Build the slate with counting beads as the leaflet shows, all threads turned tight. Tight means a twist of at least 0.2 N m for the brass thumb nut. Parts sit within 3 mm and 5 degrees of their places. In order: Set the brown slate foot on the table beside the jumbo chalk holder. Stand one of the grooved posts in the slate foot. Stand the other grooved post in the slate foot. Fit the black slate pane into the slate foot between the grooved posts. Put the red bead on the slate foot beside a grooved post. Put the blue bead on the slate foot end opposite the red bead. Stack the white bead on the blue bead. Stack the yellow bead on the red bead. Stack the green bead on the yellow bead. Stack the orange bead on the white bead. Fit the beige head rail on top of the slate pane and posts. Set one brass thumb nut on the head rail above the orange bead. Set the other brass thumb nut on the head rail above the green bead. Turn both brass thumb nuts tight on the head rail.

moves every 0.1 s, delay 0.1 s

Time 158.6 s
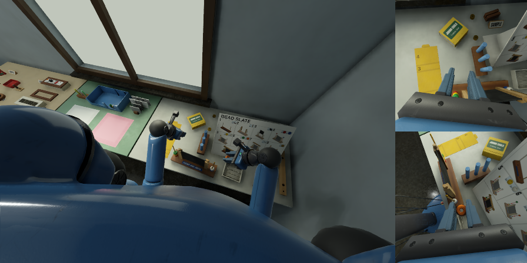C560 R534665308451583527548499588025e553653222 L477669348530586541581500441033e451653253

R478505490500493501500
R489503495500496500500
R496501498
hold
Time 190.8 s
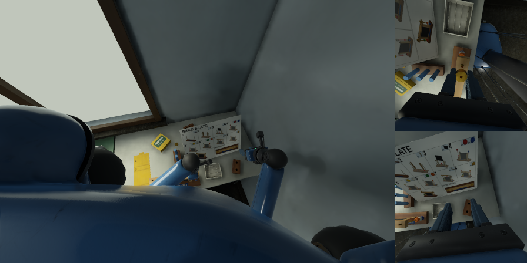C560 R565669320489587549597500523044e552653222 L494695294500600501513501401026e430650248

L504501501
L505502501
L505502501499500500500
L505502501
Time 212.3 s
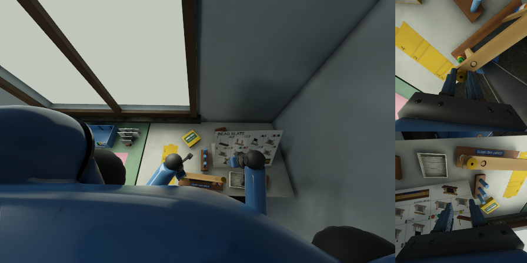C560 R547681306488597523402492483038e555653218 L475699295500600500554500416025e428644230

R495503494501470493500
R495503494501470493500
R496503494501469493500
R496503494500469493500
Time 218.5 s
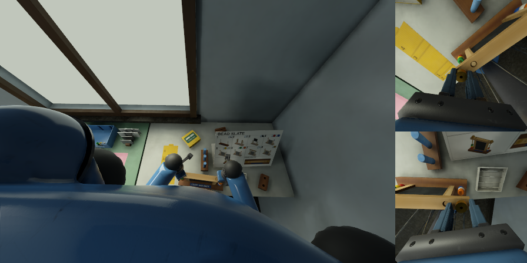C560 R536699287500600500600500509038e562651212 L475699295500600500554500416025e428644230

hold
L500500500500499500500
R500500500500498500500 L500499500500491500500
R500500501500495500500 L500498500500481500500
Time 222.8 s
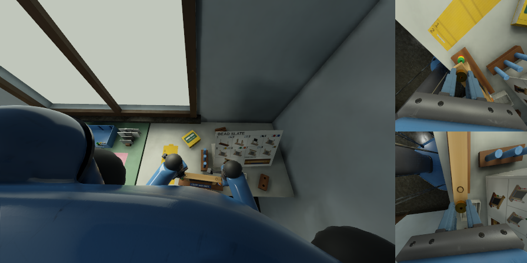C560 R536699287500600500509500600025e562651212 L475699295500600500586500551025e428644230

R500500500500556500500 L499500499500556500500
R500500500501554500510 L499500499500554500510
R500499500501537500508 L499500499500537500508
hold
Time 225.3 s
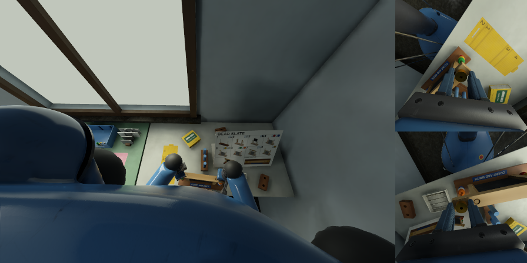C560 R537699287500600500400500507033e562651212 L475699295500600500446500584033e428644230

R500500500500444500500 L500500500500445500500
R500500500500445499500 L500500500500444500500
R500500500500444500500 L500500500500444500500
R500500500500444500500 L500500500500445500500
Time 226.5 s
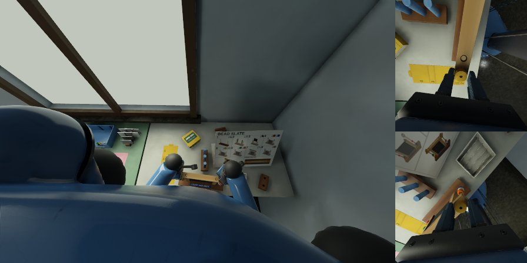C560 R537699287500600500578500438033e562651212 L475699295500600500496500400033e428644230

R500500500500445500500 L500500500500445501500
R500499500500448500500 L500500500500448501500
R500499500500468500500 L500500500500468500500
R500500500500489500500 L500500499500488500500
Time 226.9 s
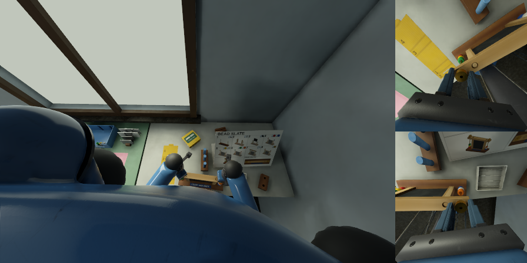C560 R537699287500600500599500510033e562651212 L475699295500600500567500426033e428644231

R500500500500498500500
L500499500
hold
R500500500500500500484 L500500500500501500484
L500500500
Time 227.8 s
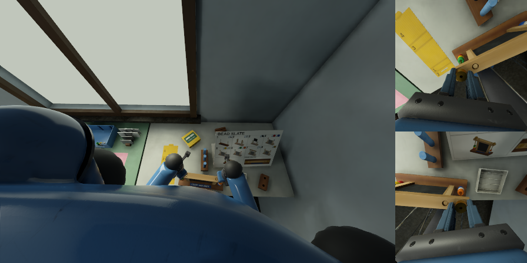C560 R536699287500600500599500515026e562651212 L475699295499600499570500428026e428644231

R500500500500504500500 L500500500500503500500
R500500500500524500500 L500500500500523500500
R500500500500545500500 L500500500500545500500
R500500500500554500500 L500500500500554499500
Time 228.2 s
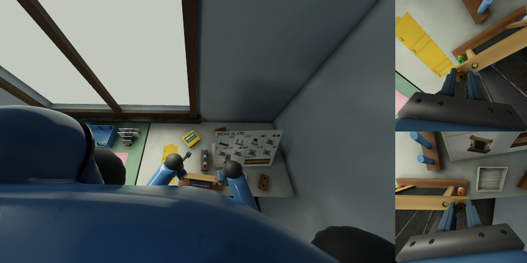C560 R537699287500600500600500499026e562651212 L475699295499600500558500419026e428644231

R500500500500555500500 L500500500500555499500
R500500500500555500500 L500500500500556500500
R500500500500556500500 L500500500500556500500
R500500500501556500500 L500500499499556500500
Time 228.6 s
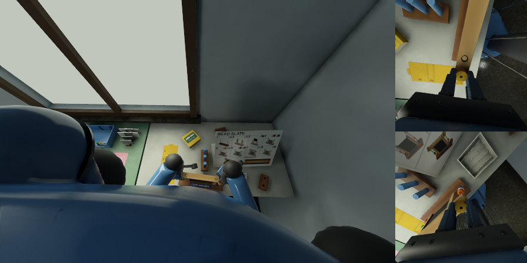C560 R536699287500600500567500426026e562651212 L475699295500600500479500402026e428644230

R500500500501556500500 L500500499499556500500
R500500500500556501500 L500500499500556500500
R500500500501556501500 L500500499500556500500
R500500500501556500500 L500500499499556500500
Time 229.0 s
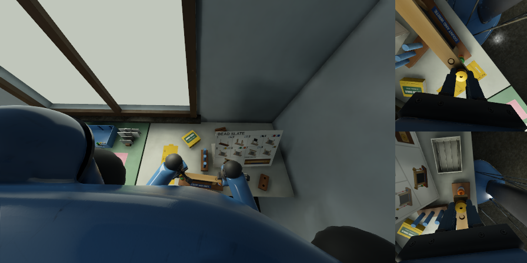C560 R536699287500600500489500401026e562651212 L475699295500600500413500451026e428644230

R500500500500555500500 L500500499499555500500
R500500500500555500500 L499500499499555500500
R500500500500556500500 L499500499499556500500
R500500500500556500500 L499500499500556500500
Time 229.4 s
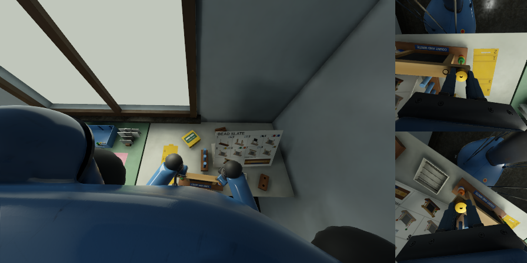C560 R536699287500600500419500442026e562651212 L475699295500600500405500532026e428644230

R500500500500556500500 L499500499500556500500
R500500500501556500500 L499500499499556501500
R500500500500555500500 L499500499499555501500
R500500500500555500500 L499500499500555500500
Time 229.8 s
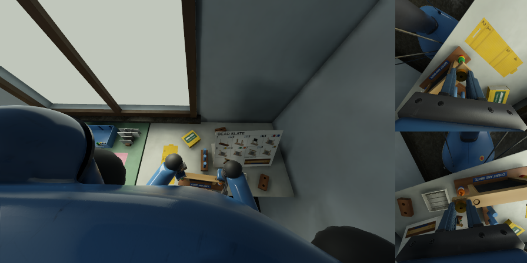C560 R536699287500600500403500523026e562651212 L475699295500600500462500592026e428644231

R500500500500556500500 L499500499500556500500
R500500500500556500500 L498500500499556500500
R500500500501556500500 L498500500499556500500
R500500500501556500500 L499500500500556500500
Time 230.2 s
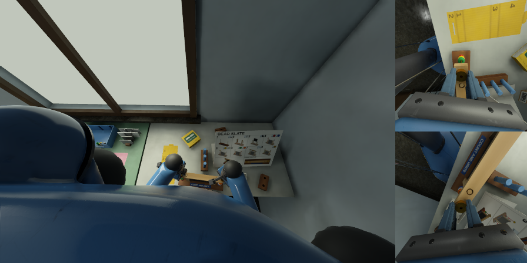C560 R536699287500600500452500588026e562651212 L475699295500600500544500590026e428644230

R500500500500556500500 L499500500500556501500
R500500500500556500500 L499500500500556500500
R500500500501556500500 L499500500500556500500
R500500500501555500500 L499500500500555500500
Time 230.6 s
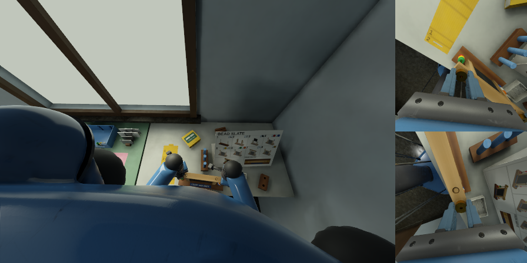C560 R537699287500600500535500594026e562651212 L475699295500600500596500527026e428644231

R500500500501552500510 L499500500500552500510
R500500500500533500508 L499500500500533500508
hold
hold
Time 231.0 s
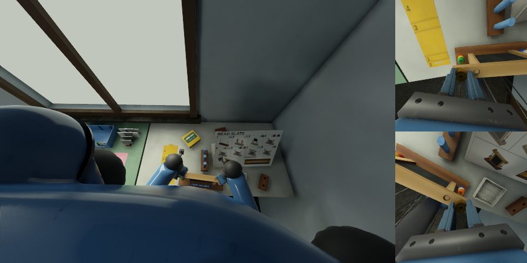C560 R536699287500600500587500550028e562651212 L475699295500600500591500458026e428644230

hold
L500500500500500500500
hold
hold
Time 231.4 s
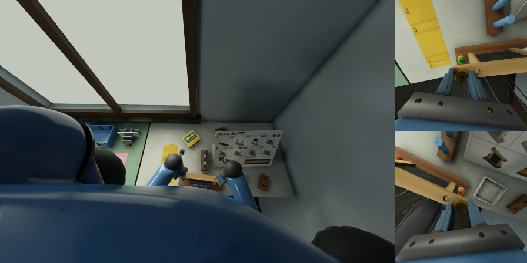C560 R537699287500600500587500549034e562651212 L474700295500600500590500457034e428644230

R500499500500477500500 L501499501500476500500
R500499500500453500500 L500499501500453500500
R500500500500445500500 L500500500500445500500
R500500500500445500500 L500500499501444500500
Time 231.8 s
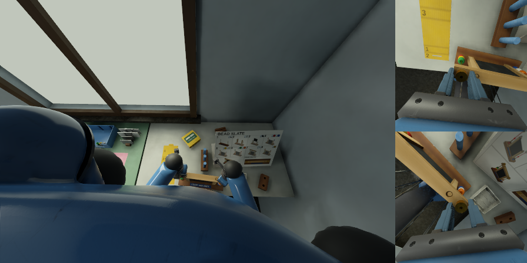C560 R536699287500600500557500582034e562651212 L474699295500600500600500501034e428644230

R500500500500445500500 L500500500501445500500
R500500500500444500500 L500500500500445500500
R500500500500444500500 L500500500500444500500
R500500500500445500500 L500499500500444500500
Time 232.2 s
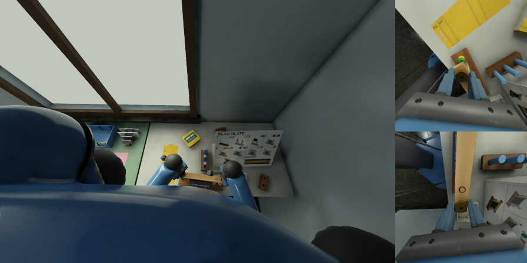C560 R537699287500600500477500597034e562651212 L475699295500600500566500575034e428644230

R500500500500444500500 L500499500500444500500
R500500500500444499500 L500500500500444500500
R500499499500445499500 L500500500500445500500
R500499500500444500500 L500500500500445500500
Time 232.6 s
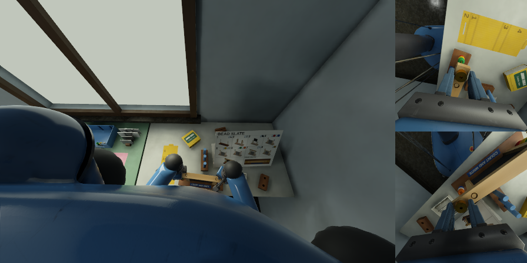C560 R536699287500600500412500548034e562651212 L474699295500600500487500599034e428644230

R500500500500444500500 L500500500500444500500
R500500500500445500500 L500500500500444500500
R500500500500444499500 L500500500500444500500
R500500500500444499500 L500499500500445500500
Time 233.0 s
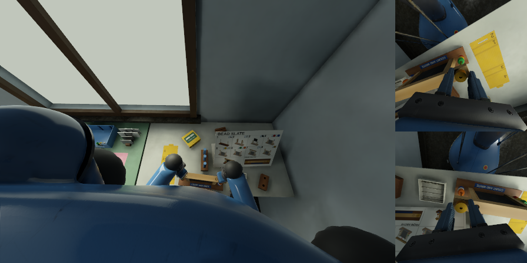C560 R537699287500600500406500466034e562651212 L474699295500600500417500556034e428644230

R500500500500445500500 L500499500500445500500
R500500500500445500500 L501500500500444500500
R500500500500444499500 L501500500500444500500
R500499500500444499500 L500500500500444500500
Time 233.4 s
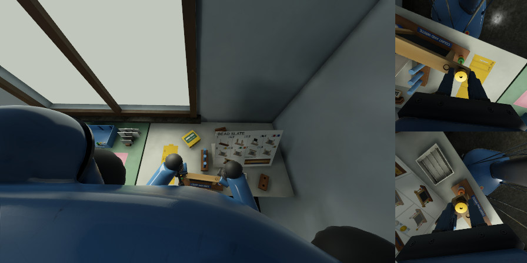C560 R536699287500600501463500407034e562651212 L475699295500600500403500475034e428644230

R500499500500445500500 L500500500500444500500
R500500500500444500500 L500500500500444500500
R500500500500444499500 L500500500500445500500
R500500500500444499500 L500500500500445500500
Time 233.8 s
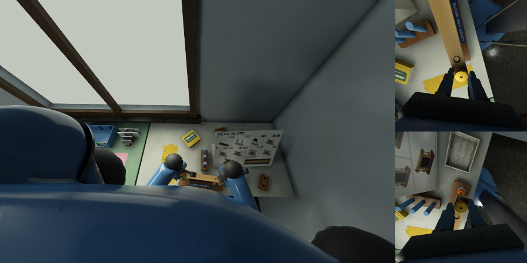C560 R536699287500600500546501411034e562651212 L475699295500600500454500411034e428644231

R500500500500444500500 L500500500501444500500
R500500500500445500500 L500499500501444500500
R500500500500445500500 L500499500500445500500
R500499500500448499500 L500500500500449500500
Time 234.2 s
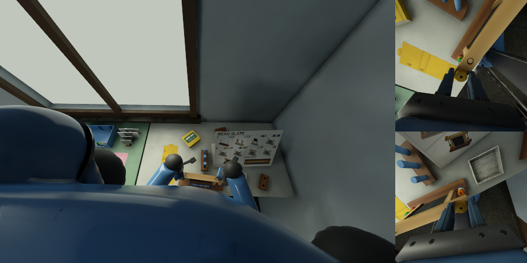C560 R536699287500600500597500475034e562651212 L475699295500600500536500407034e428644230

R500499500500468499500 L500500500500467500500
R500500500500489500500
hold
hold
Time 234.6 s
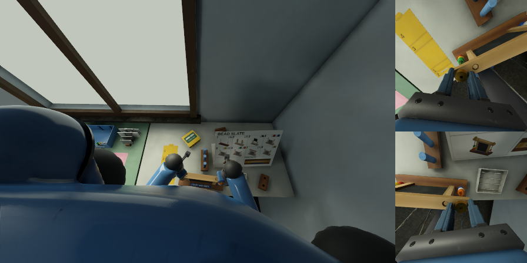C560 R537699287500600500599500514034e562651212 L475699295500600500569500428034e428644230

R500500499500500500483 L500500500500500500483
hold
hold
hold
hold
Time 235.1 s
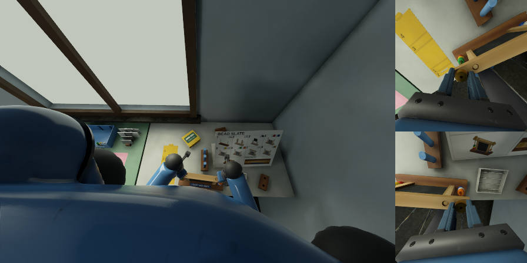C560 R536699287500600500599500514025e562651212 L475699295500600500569500428026e428644230

hold
R500499500500504500500 L500500500500504500500
R500499500500524500500 L500500500500524500500
R500499500500545500500 L500500500500544500500
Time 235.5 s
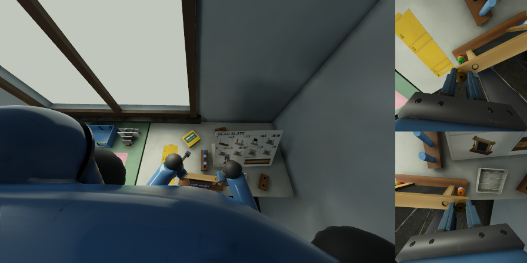C560 R536699287500600500599500512025e562651212 L475699295500600500568500426025e428644230

R500499500500554500500 L500500500500554500500
R500499500500555501500 L500500500500555500500
R501499500500555501500 L500500500500555500500
R501500500500556500500 L500500500500556500500
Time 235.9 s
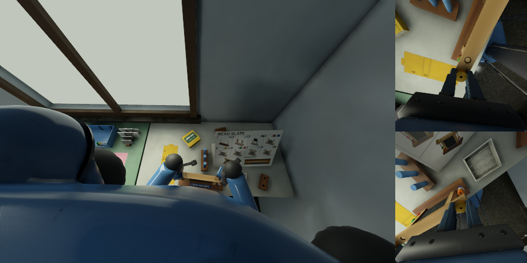C560 R536699287500600500581500441025e562651212 L475699295500600500500500400025e428644230

R501500500500556500500 L500500500500556500500
R501500500500556500500 L500500500500556500500
R501500500500556500500 L500500500500556500500
R501499500500555500500 L500500500500556500500
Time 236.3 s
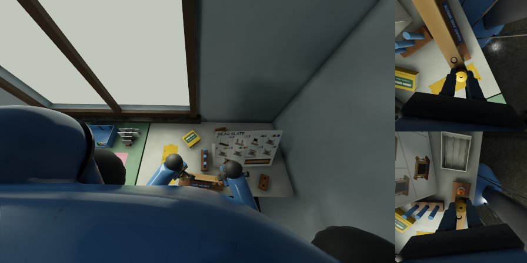C560 R536699287499600500510500400025e562651212 L475699295500600500425500434025e428644231

R501499500500555500500 L500500500500556500500
R501500500500556500500 L500500500500556500500
R501500499500556500500 L500500500500556500500
R501500499500556500500 L500500500500555500500
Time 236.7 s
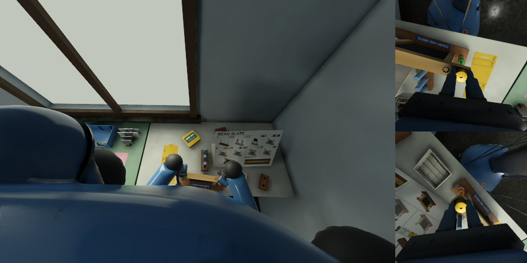C560 R536699287500600501432500427025e562651212 L475699295500600500401500513025e428644230

R501500499500556500500 L500500500500555500500
R501499499500556500500 L500500500500556500500
R500499499500555501500 L500500500500556500500
R500500499500555501500 L500500500500556500500
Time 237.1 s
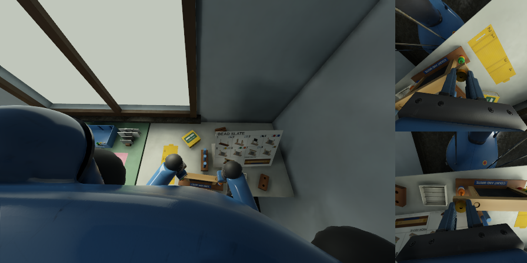C560 R537699287500600501400500502025e562651212 L475699295500600500443500582025e428644230

R500500499500556501500 L500500500500556500500
R500500499500556501500 L500500500500556500500
R500500499500556501500 L500500500500556500500
R500500500500556501500 L500500500500555500500
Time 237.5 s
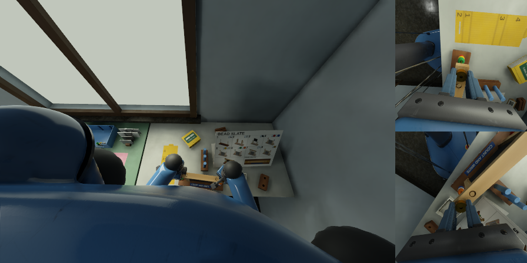C560 R537699287500600500435500576025e562651212 L475700295500600500524500597025e428644230

R500500500500556500500 L500500500500555500500
R500500500500555500500 L500500500500556500500
R500500500500556500500 L500500500500556500500
R500500500501556500500 L500500500500556500500
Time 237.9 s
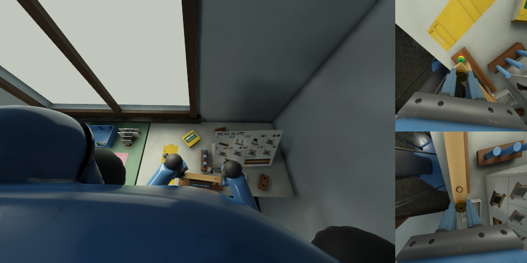C560 R537699287500600500514500599025e562651212 L475700295500600500589500547025e428644230

R500500500501556500500 L500500500500556500500
R500500500500552500510 L500500500500552500510
R500500500500532500508 L500500500500532500508
R500499500501511500500 L500500500500511500500
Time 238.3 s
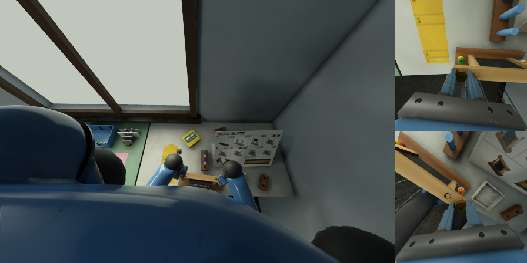C560 R537699287500600500582500557025e562651212 L475700295500600500594500467025e428644230

L500500500500502500500
R500500500
hold
hold
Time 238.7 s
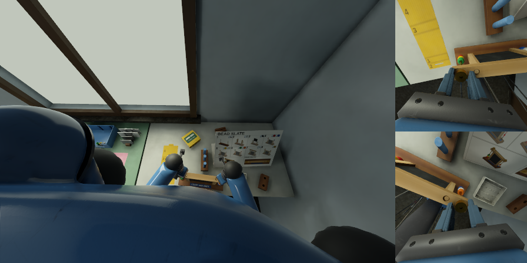C560 R537699287500600501587500549033e562651212 L475700295500600500590500457033e428644230

hold
R500500500499477500500 L500499500500476500500
R500500500499453500500 L500499500500453500500
R500500500500445500500 L500500500500445500500
R500500500500444500500 L500500500500444500500
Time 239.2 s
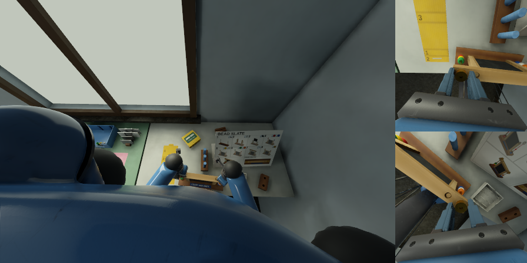C560 R537699287500600500566500575033e562651212 L475699295500600500600500491033e428644230

R500499500500444500500 L500500500500445500500
R500499500500444500500 L500500500500445500500
R500500500500445500500 L499500499500444500500
R500500500500445500500 L499500499500444500500
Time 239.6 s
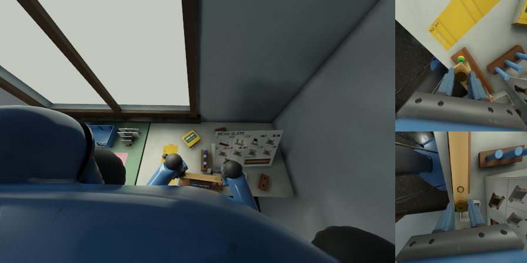C560 R537699287500600500487500599033e562651212 L475700295500600500574500568033e428644230

R500500500500444500500 L500500500500445500500
R500500500500444499500 L501499501500444500500
R500500500500445499500 L500499500500444500500
R500500500499444500500 L500500500500444500500
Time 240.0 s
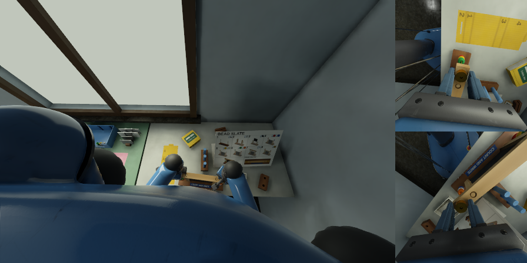C560 R537699287500600500417500556033e562651212 L475700295500600500498500600033e428644230

R500500500499444500500 L500500500500444500500
R500500500500444500500 L500500500500445500500
R500499500500444500500 L500500500500445500500
R500499500500445500500 L500500500500444500500
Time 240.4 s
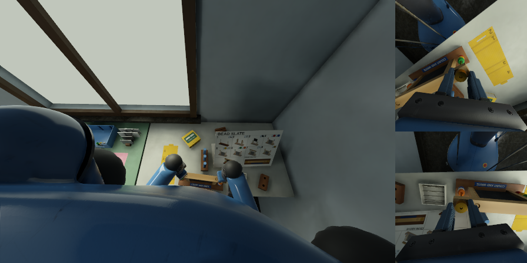C560 R537699287500600500403500475033e562651212 L475700295500600501424500565033e428644230

R500500500500445500500 L500500500500444500500
R500500500500444500500 L500500500500445499500
R500500500500444500500 L500499500500444499500
R500500500500445500500 L500499499500444500500
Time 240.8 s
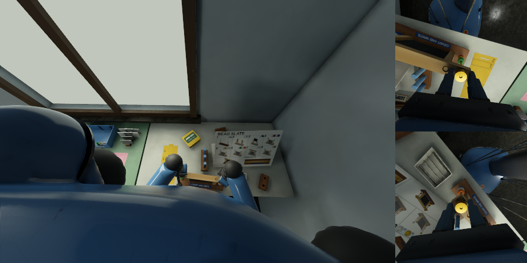C560 R537699287500600500454500411033e562651212 L475700295500600500401500486033e428644230

R500500500500444500500 L500500499500444500500
R500500500500444500500 L500500500500445500500
R500500500500445500500 L500500500500445500500
R500499500500444500500 L500500500500444500500
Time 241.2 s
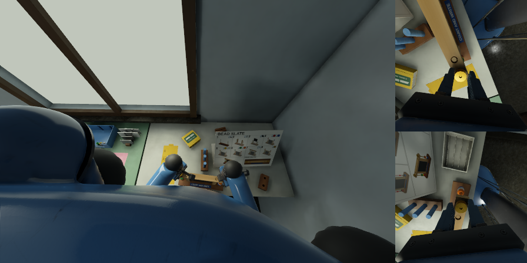C560 R537699287500600500536500407033e562651212 L474700295500600500445500417033e428644230

R500499500500444500500 L500500500500444500500
R500500500500444500500 L500500500500444500500
R500500500500444500500 L500500500500444500500
R500500500500448500500 L500500500500448500500
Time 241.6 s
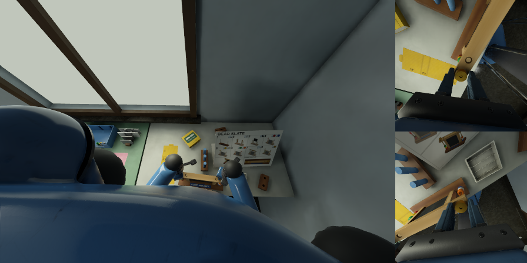C560 R537699287500600499594500465033e562651212 L474700295500600500526500403033e428644230

R500500500500468500500 L500499500500468500500
hold
L500500500501498500500
hold
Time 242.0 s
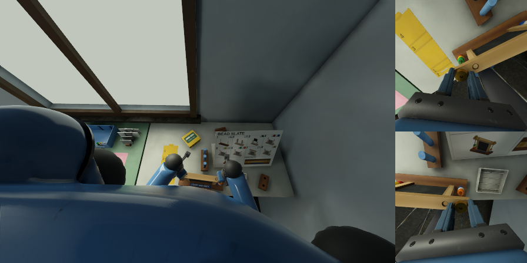C560 R537699287500600499599500514033e562651212 L474700295500600500569500428033e428644230

hold
R500499500500500500484 L500500500500501500484
hold
R500500500
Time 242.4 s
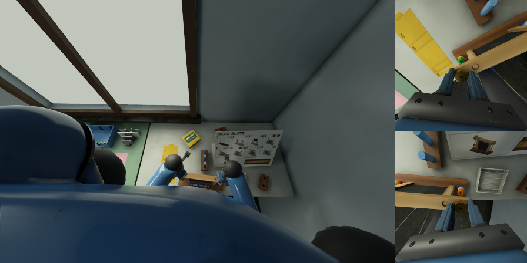C560 R537699287500600499599500514033e562651212 L474700295500600501569501428033e428644230

hold
R500500500500504500500 L500499500500504500500
R500500500500523500500 L500499500500523500500
R500500500500544500500 L500499500500544500500
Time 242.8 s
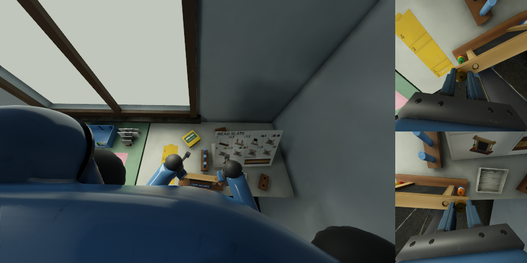C560 R537699287500600499599500512026e562651212 L475700295500600501567500426026e428644230

R500500500500554500500 L500499500500554500500
R500500500500556500500 L500499500500556500500
R500500500500556500500 L500499500500556500500
R500500500500555500500 L500499499500555500500
